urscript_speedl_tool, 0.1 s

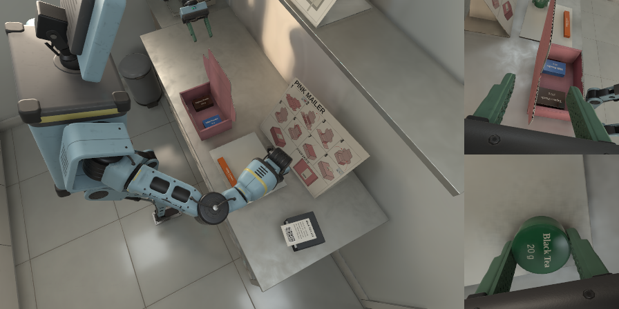R 168 1047 380, -1 100 0, 91 1 42, 57. L -125 768 926, 33 58 -74, -90 -2 -42, 60. Base. Camera 1071, 0 90 43, 100 0 0

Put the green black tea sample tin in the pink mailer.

speedl(in_tool([0.008, 0.003, -0.118, 0.00, 0.00, 0.00]), a=5) # right
rq_move(146) # right
speedl(in_tool([0.000, 0.000, 0.000, 0.00, 0.00, 0.00]), a=5) # left
rq_move(115) # left
set_base([0.000, 0.000, 0.00])
